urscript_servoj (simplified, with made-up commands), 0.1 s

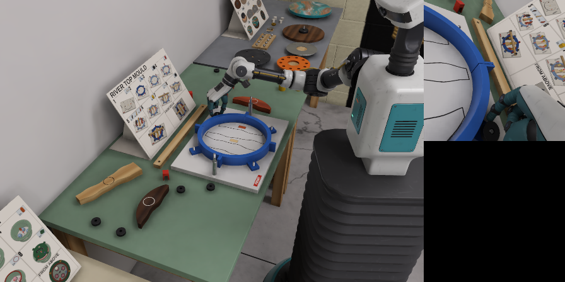R joints 13 50 90 66 -68 -26, 481 -463 50, 0 0 -100, 91 42 0, 17, tips 7 25 125, 23 68 126, 6 45 70, -10 42 62, -21 41 56. Torso joints 371. Base. Camera 442 907 970, 4 -79 -61, -100 -4 -1
servoj([0.2303, 0.8733, 1.5724, 1.1459, -1.1954, -0.4590])
rq_move(210)
set_thumb([0.007, 0.025, 0.125])
set_index([0.023, 0.068, 0.126])
set_middle([0.006, 0.045, 0.070])
set_ring([-0.010, 0.042, 0.062])
set_little([-0.021, 0.041, 0.056])
set_torso([0.371])
set_base([0.000, 0.000, 0.0000])

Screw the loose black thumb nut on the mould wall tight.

rq_move(239)
set_thumb([-0.002, 0.033, 0.125])
set_index([0.031, 0.061, 0.126])
set_middle([0.006, 0.045, 0.069])
set_base([0.000, 0.000, -0.0002])
